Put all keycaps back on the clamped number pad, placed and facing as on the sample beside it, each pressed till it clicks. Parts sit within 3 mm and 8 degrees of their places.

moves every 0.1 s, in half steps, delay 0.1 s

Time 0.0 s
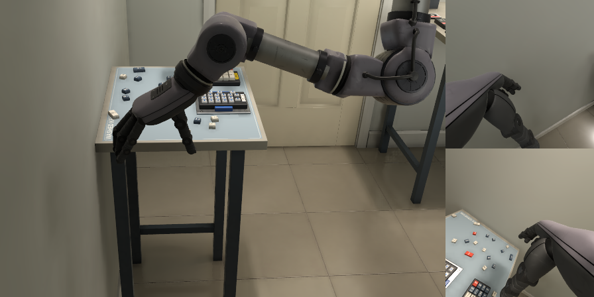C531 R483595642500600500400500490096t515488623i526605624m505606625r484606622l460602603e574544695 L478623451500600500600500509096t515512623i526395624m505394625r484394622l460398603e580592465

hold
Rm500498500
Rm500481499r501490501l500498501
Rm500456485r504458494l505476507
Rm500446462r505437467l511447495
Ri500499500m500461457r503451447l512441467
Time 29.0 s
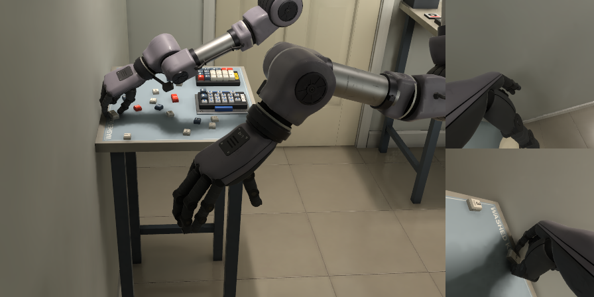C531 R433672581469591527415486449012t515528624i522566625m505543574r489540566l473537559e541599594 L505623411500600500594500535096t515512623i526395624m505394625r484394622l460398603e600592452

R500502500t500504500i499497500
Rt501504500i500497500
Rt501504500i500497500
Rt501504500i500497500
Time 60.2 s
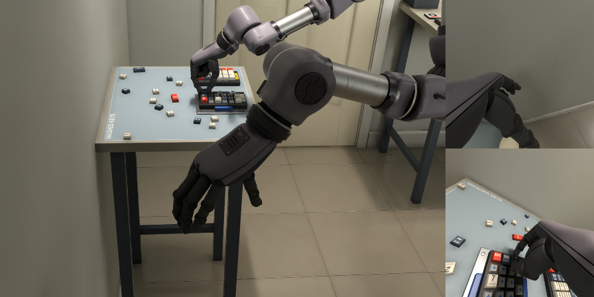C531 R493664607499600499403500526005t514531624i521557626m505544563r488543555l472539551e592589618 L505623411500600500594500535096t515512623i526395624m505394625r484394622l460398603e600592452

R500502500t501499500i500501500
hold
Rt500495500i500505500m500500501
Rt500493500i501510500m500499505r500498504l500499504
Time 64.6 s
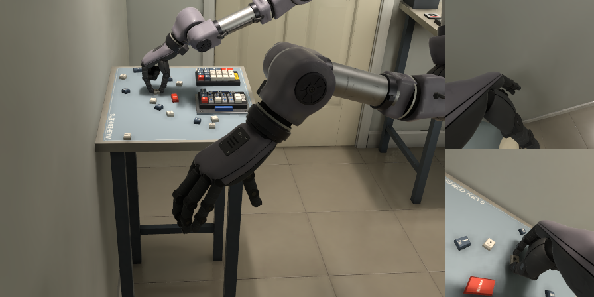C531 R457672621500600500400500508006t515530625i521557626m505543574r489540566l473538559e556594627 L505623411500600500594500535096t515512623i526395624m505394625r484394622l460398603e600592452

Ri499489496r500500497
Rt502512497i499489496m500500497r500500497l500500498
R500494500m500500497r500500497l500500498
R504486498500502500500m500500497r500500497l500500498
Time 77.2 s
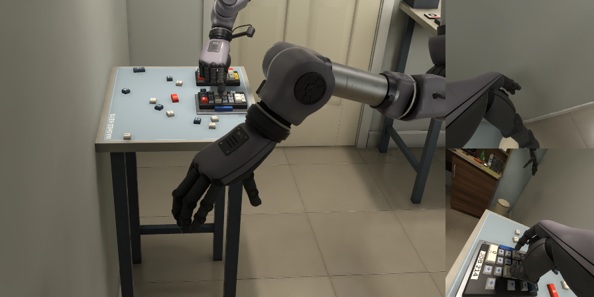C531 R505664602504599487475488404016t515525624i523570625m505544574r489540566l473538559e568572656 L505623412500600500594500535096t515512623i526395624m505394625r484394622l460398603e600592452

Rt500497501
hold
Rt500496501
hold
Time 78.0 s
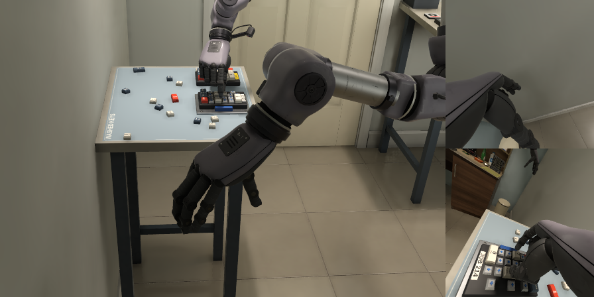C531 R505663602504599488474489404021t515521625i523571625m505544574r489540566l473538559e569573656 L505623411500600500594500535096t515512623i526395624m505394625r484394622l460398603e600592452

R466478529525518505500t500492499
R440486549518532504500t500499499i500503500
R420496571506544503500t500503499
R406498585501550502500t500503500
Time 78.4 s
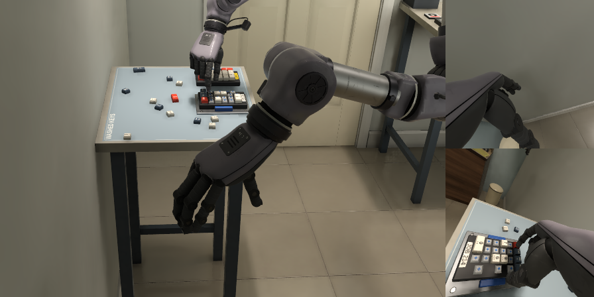C531 R496660610501600500457500410035t515511624i523579625m505544574r489540566l473538559e568570658 L505623411500600500594500535096t515512623i526395624m505394625r484394622l460398603e600592452

R408498584501548502500
R411500580501548502500
R409500581501548502500
R406500585501550502500
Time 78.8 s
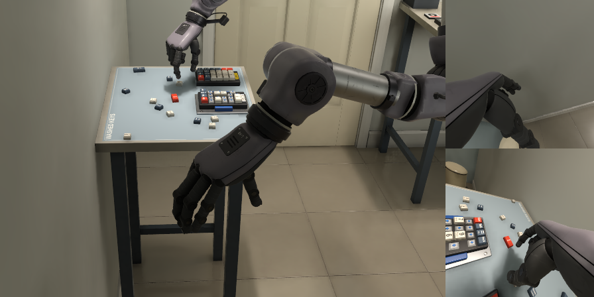C531 R476660628500600499428500431033t515514624i523579625m505544574r489540566l473538559e558566662 L505623411500600500594500535096t515512623i526395624m505394625r484394622l460398603e600592452

R408502584503550501500
R410510583502550499500
R412518582501548502500
R413526579501546502500
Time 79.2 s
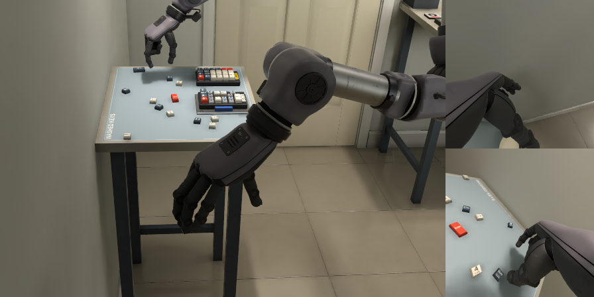C531 R456661647501600499408501462032t515514624i523579625m505544574r489540566l473538559e549570658 L505623411500600500594500535096t515512623i526395624m505394625r484394622l460398603e600592452

R419534574503544501500
R436534556503534501500
R459528535503522501500
R482516518
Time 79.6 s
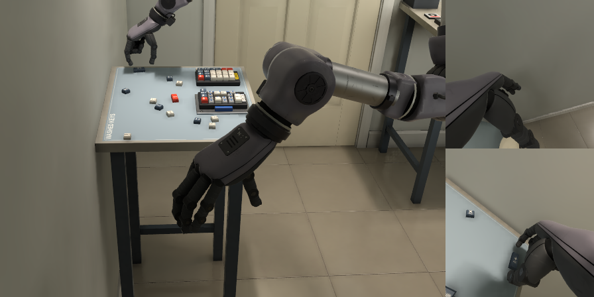C531 R441667660500600499401500489032t515514624i523579625m505544574r489540566l473538559e534578647 L505623411500600500594500535096t515512623i526395624m505394625r484394622l460398603e600592452

R496506505502504499500
hold
hold
hold
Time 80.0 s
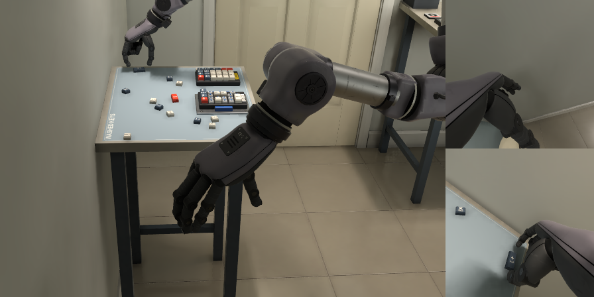C531 R439669662501600500400501492032t515514624i523579625m505544574r489540566l473538559e530580643 L505623411500600500594500535096t515512623i526395624m505394625r484394622l460398603e600592452

hold
R500514500t500501500i500498500
R502524499t500504500i499495500
R501520497t500508500i499492500
R500510500501500502500t500510500i499490500
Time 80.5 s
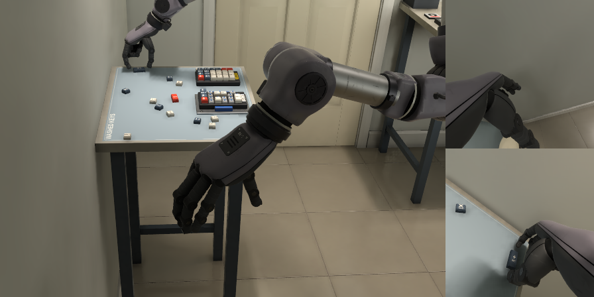C531 R439671662500600500400500492030t515515624i523577626m505544574r489540566l473538559e528580641 L505623411500600500594500535096t515512623i526395624m505394625r484394622l460398603e600592452

Rt500511500i499490500
Rt500509500i499495500
Rt501502499i500497499
Rt501505498i499492497m500500498r500500498l500500499
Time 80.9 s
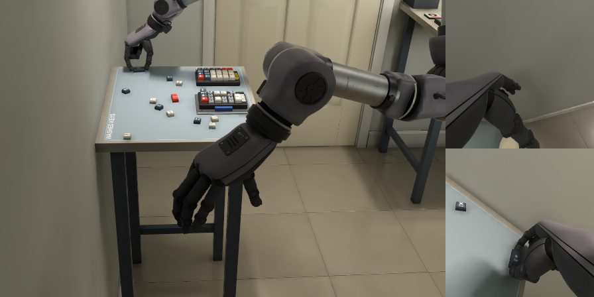C531 R439672662500600500400500492018t514523625i522569626m505544574r489540566l473538559e528581641 L505623411500600500594500535096t515512623i526395624m505394625r484394622l460398603e600592452

Rt502509497i499488496m500500497r500500497l500500497
Rt501511497m500500497r500500497
Rt502512498i499490498m500500497r500500497l500500498
Rm500500497r500500497l500500498
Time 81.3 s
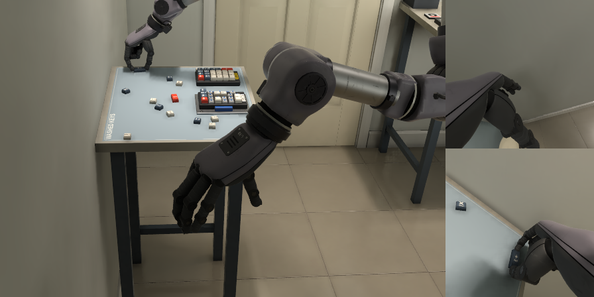C531 R439673662500600500400500492018t514523624i522567625m505544571r489540563l473538557e528581641 L505623411500600500594500535096t515512623i526395624m505394625r484394622l460398603e600592452

R500494500m500500497r500500497l500500498
R504486498
R517472489i499489497m500500497r500501497l500501498
R535460475500502500500
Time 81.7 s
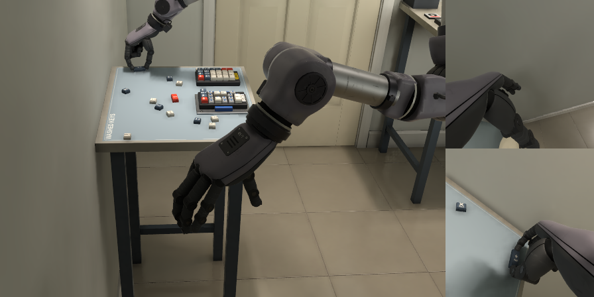C531 R440671662500600500400500492017t514524624i522568626m505544568r489540560l473538554e529581642 L505623411500600500594500535096t515512623i526395624m505394625r484394622l460398603e600592452

R561452457500504500500m500500497r500501498l500501498
R579452439498506501500
R590470431498506501500m500501498r500501499l500501498
R591490428498506501500
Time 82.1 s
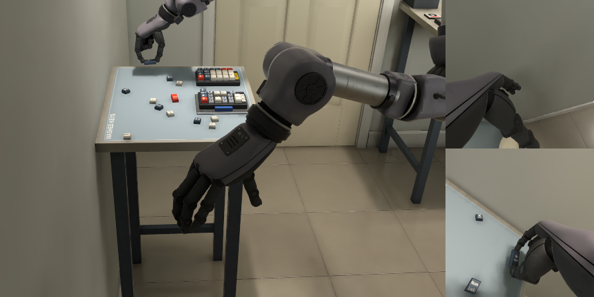C531 R451661653500600501400500495017t514524624i522568626m505544564r488541557l473539552e548577653 L505623411500600500594500535096t515512623i526395624m505394625r484394622l460398603e600592452

R590500431497508499500
R590502431497508499500
R591502432498506501500
R593502432500506500500
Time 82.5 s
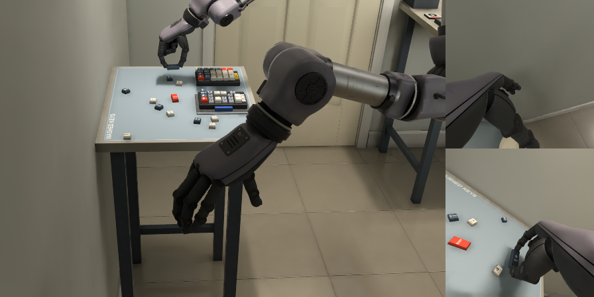C531 R471660638500600500400500500018t514524624i522568626m505545563r488542556l472540551e567575653 L505623411500600500594500535096t515512623i526395624m505394625r484394622l460398603e600592452

R589500433499506498500
R588500434499506498500
R584502436500506500500
R580502438498506501500
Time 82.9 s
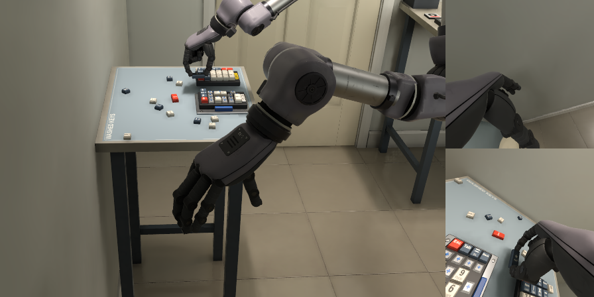C531 R491660623500600501400500505018t514524624i522568626m505545563r488542556l472540551e585577644 L505623411500600500594500535096t515512623i526395624m505394625r484394622l460398603e600592452

R561506453497504499500
R536510474
R515514490
R505518497
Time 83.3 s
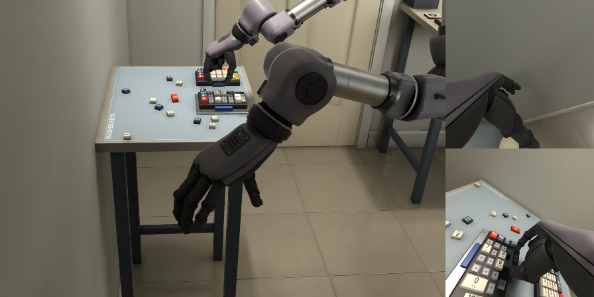C531 R504661613500600500400500509018t514524624i522568626m505545563r488542556l472540551e599578631 L505623411500600500594500535096t515512623i526395624m505394625r484394622l460398603e600592452

hold
R500504500
hold
hold
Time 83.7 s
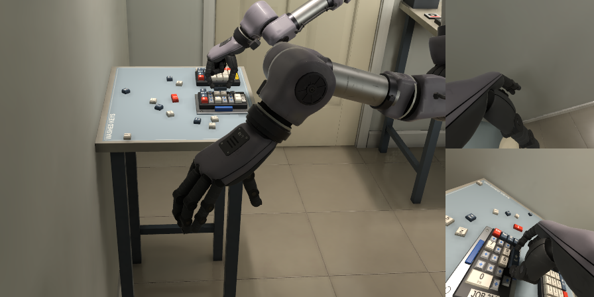C531 R505664613500600500400500508018t514524624i522568626m505545563r488542556l472540551e599579630 L505623411500600500594500535096t515512623i526395624m505394625r484394622l460398603e600592452

hold
R498502501500504500500t501505499i499494499
R497506499500506500500t500499500i500499500
R499506498i500501500
R500504500
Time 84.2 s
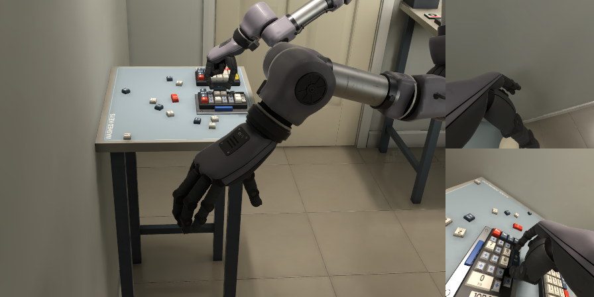C531 R504664613500600500401500511020t514522624i522568626m505545563r488542556l472540551e599580629 L505623411500600500594500535096t515512623i526395624m505394625r484394622l460398603e600592452

Rt501500500i500501500
Rt500499500i500501500
Rt500495500i500505500m500500501
Rt500492500i501508500m500499505r500499504l500499504
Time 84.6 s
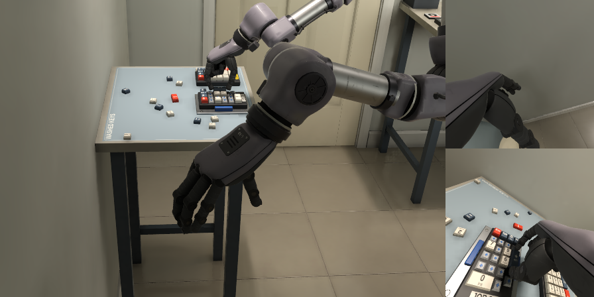C531 R504665613500600500401500511021t514521624i523570626m505545563r488542556l472540551e599580629 L505623411500600500594500535096t515512623i526395624m505394625r484394622l460398603e600592452

R494492501502500504500i501508500m500498507r500498506l500499505
R488484502501500511500m500499507r500498506l500499505
R471484504493500517500m500500505r500499505l500499505
R459490508490500519500m500501503
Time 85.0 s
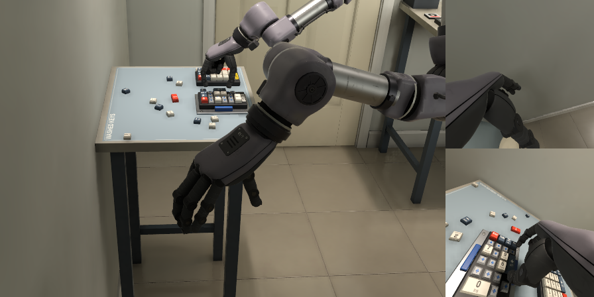C531 R502662613494600500401495511032t514514624i523579626m505543571r489540563l473538556e599580630 L505623411500600500594500535096t515512623i526395624m505394625r484394622l460398603e600592452

R468500508491498514500m500500502r500500502
R488510502l500500501
R502514499m500500501r500500501
R505514497
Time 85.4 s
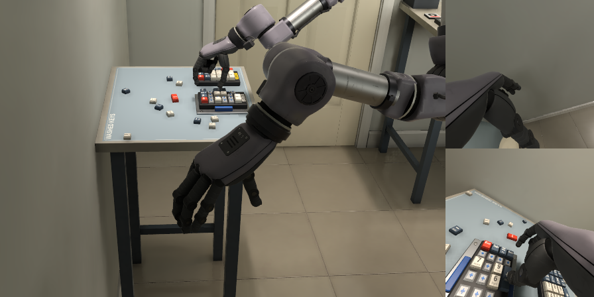C531 R497663614487599494401487511033t514513624i523579626m505543574r489540565l473538559e595580634 L505623411500600500594500535096t515512623i526395624m505394625r484394622l460398603e600592452

R506516499t501500500
R506520499
R504518498
Rt501499501
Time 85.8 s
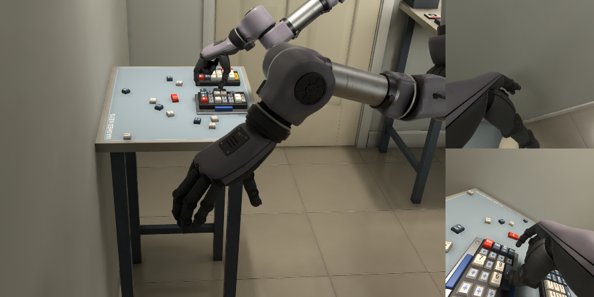C531 R497664614488599494401488510031t515515623i523579626m505544574r489540566l473538559e595580633 L505623412500600500594500535096t515512623i526395624m505394625r484394622l460398603e600592452

hold
R501516497
R501514497t501499502i500498500
R497502499t500503501i499495500
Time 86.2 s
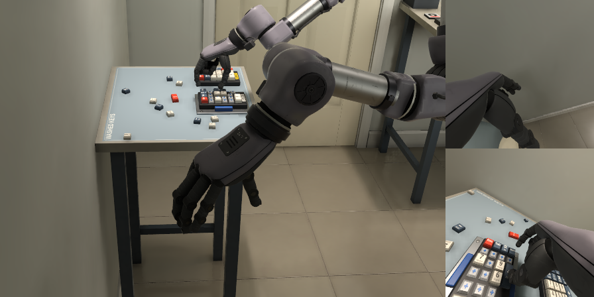C531 R498664614489599494401489510030t515516623i523579626m505544574r489540566l473538559e595580633 L505623412500600500594500535096t515512623i526395624m505394625r484394622l460398603e600592452

R491488500503504501500i499495500
R472480499509504491500t500504500i499494500
R457478495512502480500t500504500i499495500
R440488488509500482500t500504500
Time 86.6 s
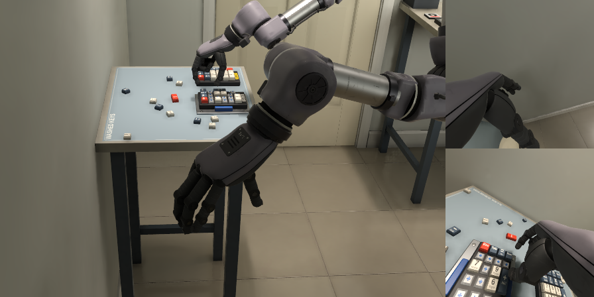C531 R494661614494600498401494512023t515520624i523572626m505544574r489540566l473538559e594581633 L505623411500600500594500535096t515512623i526395624m505394625r484394622l460398603e600592452

R428498488504500491500t500504499i499495499m500500499
R423506490501502497500t500501500i500499500m500500501
R424514492m500500501
R445526495
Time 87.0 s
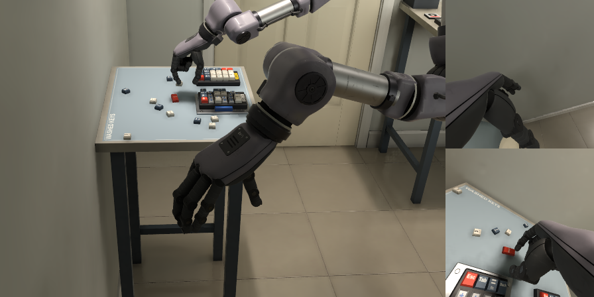C531 R479661612500600500401500513018t515523624i522569626m505543574r489540566l473538559e581589629 L505623411500600500594500535096t515512623i526395624m505394625r484394622l460398603e600592452

R466534495
R486532498m500500499
R497524499t500501500
R500512500
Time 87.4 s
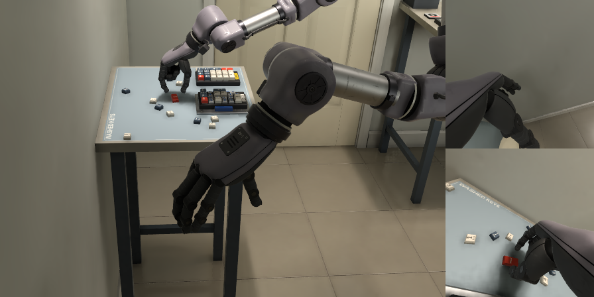C531 R472668611500600500401500512019t515523624i522569626m505544574r489540566l473538559e572593624 L505623411500600500594500535096t515512623i526395624m505394625r484394622l460398603e600592452

hold
R500500500
hold
hold
R500514500500502500500t500504500i500495500
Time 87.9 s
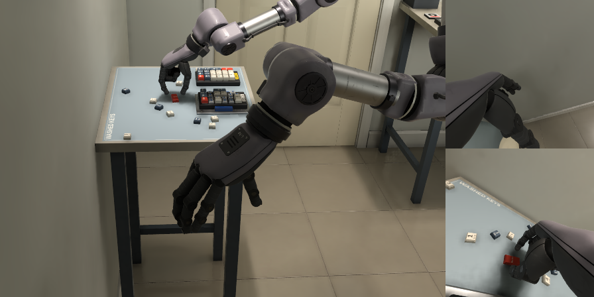C531 R472669611500600500401500513018t515523624i522569626m505544574r489540566l473538559e572594623 L505623411500600500594500535096t515512623i526395624m505394625r484394622l460398603e600592452

R500524500t500505500i499494500
R500520500t500505500i499494500
R500510500t500505500i499494500
Rt500504500i499494500
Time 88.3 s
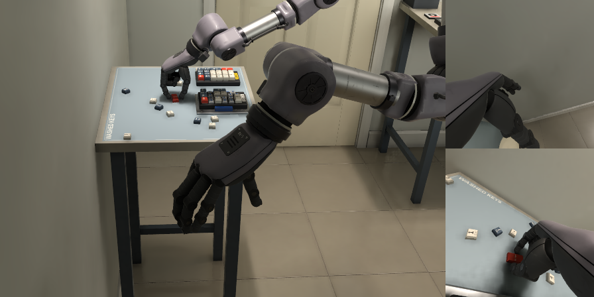C531 R472673611500600500401500513010t515529624i522563626m505544574r489540566l473538559e571594622 L505623411500600500594500535096t515512623i526395624m505394625r484394622l460398603e600592452

Rt500504500i499493500
Rt500501500i500497499
Rt501505498i500494497r500500499l500500499
Rt501510497i499491496m500500497r500500497l500500497
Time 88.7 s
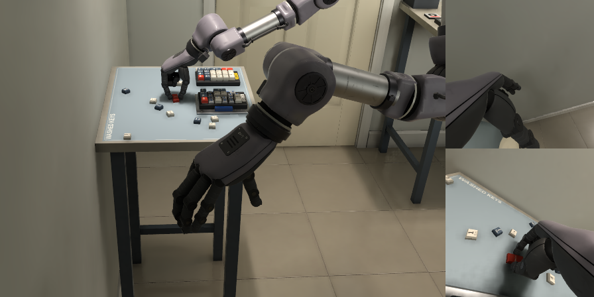C531 R472673611500600500401500513006t515530625i521559626m505544574r489540566l473538559e571595622 L505623411500600500594500535096t515512623i526395624m505394625r484394622l460398603e600592452

Rt501513496i499489496
Rm500500497r500500497l500500498
Rt502511497m500500497r500500497l500500498
R500494500m500500497l500500498
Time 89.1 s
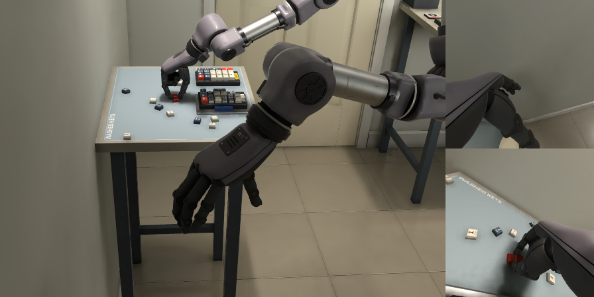C531 R472673611500600500401500513003t514532624i521558625m505544571r489540562l473538556e571595622 L505623411500600500594500535096t515512623i526395624m505394625r484394622l460398603e600592452

R503484501500502500500t503511497m500500497r500500497l500500498
R512470501500514500500
R525460501500530500500i499489496m500500497r500501497l500501498
R547454500500552500500
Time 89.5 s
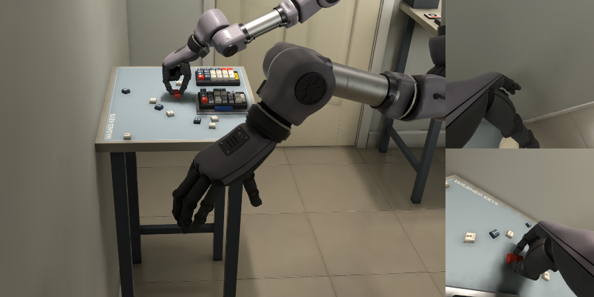C531 R474668611500600500402500521003t514532624i521558625m505544567r489540559l473538554e573594622 L505623411500600500594500535096t515512623i526395624m505394625r484394622l460398603e600592452

R562454502500568500500m500500497r500501498l500501498
R569470503500578500500
R569490503502580499500
R568500501502580499500t503511497m500501499r500502499l500501499
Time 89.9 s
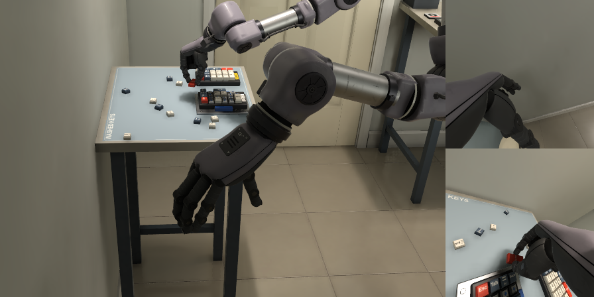C531 R487660612500600500425500566003t514532624i521557625m505544564r488541557l473539552e583593615 L505623411500600500594500535096t515512623i526395624m505394625r484394622l460398603e600592452

R566502502500580500500
R569502503499580498500
R569502503501578497500
R566506502501578497500
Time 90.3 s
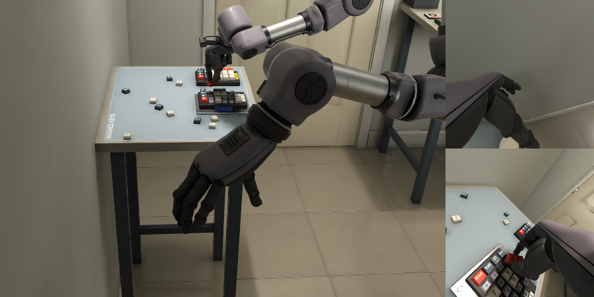C531 R502660612499600499475500597004t514532624i521557625m505545563r488543556l472540551e587594604 L505623411500600500594500535096t515512623i526395624m505394625r484394622l460398603e600592452

R562512502501574497500
R547516500501554497500
R531518500499536498500
R513514500499518498500
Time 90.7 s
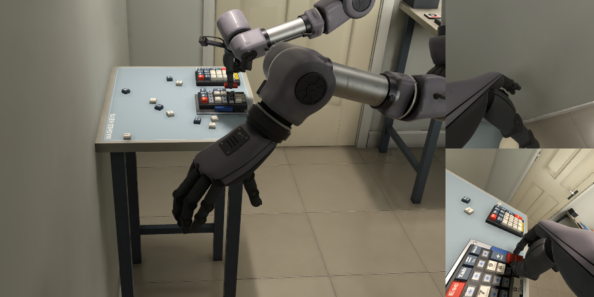C531 R514662613500600500521500598004t514532624i521557625m505545563r488543556l472540551e587595600 L505623411500600500594500535096t515512623i526395624m505394625r484394622l460398603e600592452

hold
R500500500
hold
hold
hold
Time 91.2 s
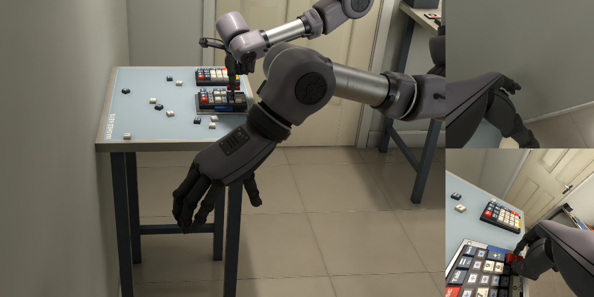C531 R515663613500600500526500597004t514532624i521557625m505545563r488543556l472540551e586595600 L505623411500600500594500535096t515512623i526395624m505394625r484394622l460398603e600592452

R498504501t502508498i499492497
R497506504501500502500t501503499i500497499
R497506504t500499500i500501500
R500506500
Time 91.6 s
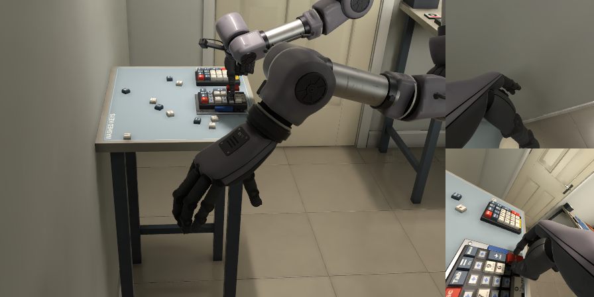C531 R514664613500600500526500597005t514531624i521558626m505545563r488543556l472540551e586595600 L505623411500600500594500535096t515512623i526395624m505394625r484394622l460398603e600592452

Rt500499500i500501500
hold
Rt500497500i500503500
R501498502t501494500i501508500m500499503r500499503l500499502
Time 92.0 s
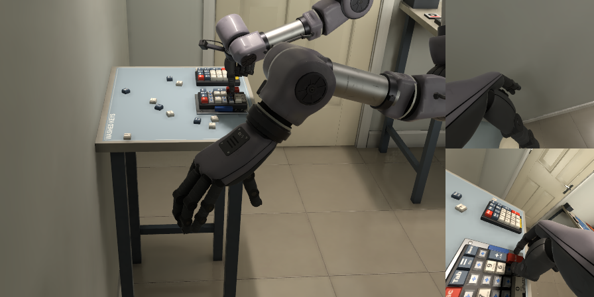C531 R514665613500600500526500597007t514530624i522560626m505545563r488543556l472540551e586595600 L505623411500600500594500535096t515512623i526395624m505394625r484394622l460398603e600592452

R502490504504500498500t501493500i501509500m500499507r500498506l500499504
R505484509510500497500m500498507r500497507l500499504
R509486518518498504500t500498500m500500506r500498506l500499505
R514494527521498510500i500501500m500500504r500499504l500499504
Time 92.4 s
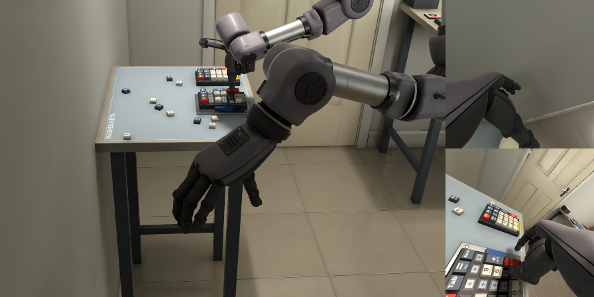C531 R515662615500600505526495597018t515523624i522569626m505543570r489540562l473539555e586595600 L505623411500600500594500535096t515512623i526395624m505394625r484394622l460398603e600592452

R513502520514500506500m500501503l500499503
R505508509l500500502
R499514498r500500501l500500501
R501516497m500500501
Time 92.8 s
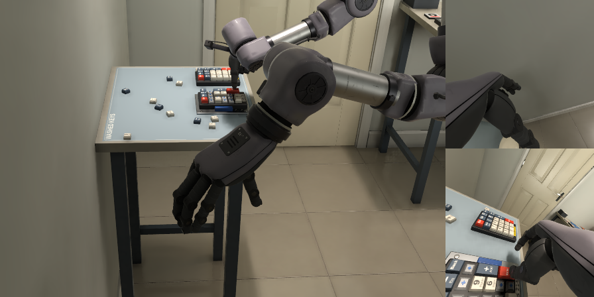C531 R517663618496599514526488596019t515523624i522569626m505544574r489540565l473538559e589594600 L505623411500600500594500535096t515512623i526395624m505394625r484394622l460398603e600592452

R505516497
R506520499
Rt500498501
hold
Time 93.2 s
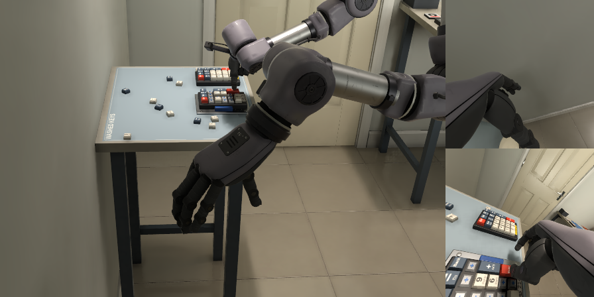C531 R517664618495599513526489596016t515525623i522569626m505544574r489540566l473538559e589594599 L505623411500600500594500535096t515512623i526395624m505394625r484394622l460398603e600592452

Rt500496502
hold
R505514502t500495502
R504502503
R499490507501498497500t500495502
R489482522487484493500t499495501
